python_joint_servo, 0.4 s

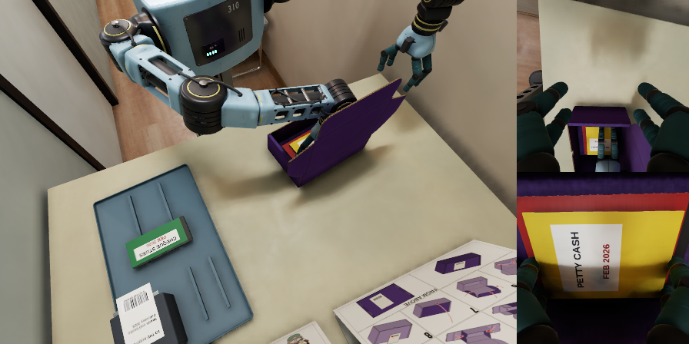R joints 91 -4 -102 67 96 -79 -15, 469 86 26, -1 0 -100, 9 100 0, 112, tips 19 -76 125, 19 78 124, -19 78 124, -19 -76 124. L joints 88 65 -71 97 91 -107 -152, 473 343 179, 0 0 -100, 100 -7 0, 80, tips 19 48 131, 19 -48 131, -19 -48 131, -19 48 131. Torso joints 638. Base. Camera 716 -313 706, -40 26 -88, 60 80 -3
right.servo_j([1.584, -0.077, -1.786, 1.164, 1.674, -1.377, -0.256])
right.gripper.move(0.112)
right.move_thumb(0.019, -0.076, 0.125)
right.move_index(0.019, 0.078, 0.124)
right.move_middle(-0.019, 0.078, 0.124)
right.move_ring(-0.019, -0.076, 0.124)
left.servo_j([1.536, 1.131, -1.238, 1.700, 1.590, -1.875, -2.648])
left.gripper.move(0.080)
left.move_thumb(0.019, 0.048, 0.131)
left.move_index(0.019, -0.048, 0.131)
left.move_middle(-0.019, -0.048, 0.131)
left.move_ring(-0.019, 0.048, 0.131)
torso.move(0.638)
base.move(0.000, 0.000, 0.000)

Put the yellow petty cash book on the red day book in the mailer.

right.servo_j([1.594, -0.082, -1.777, 1.160, 1.681, -1.394, -0.256])
right.move_thumb(0.019, -0.077, 0.125)
right.move_index(0.019, 0.079, 0.124)
right.move_middle(-0.019, 0.077, 0.124)
right.move_ring(-0.019, -0.077, 0.124)
left.servo_j([1.537, 1.130, -1.238, 1.698, 1.590, -1.876, -2.648])
left.move_middle(-0.019, -0.048, 0.132)
left.move_ring(-0.019, 0.048, 0.130)
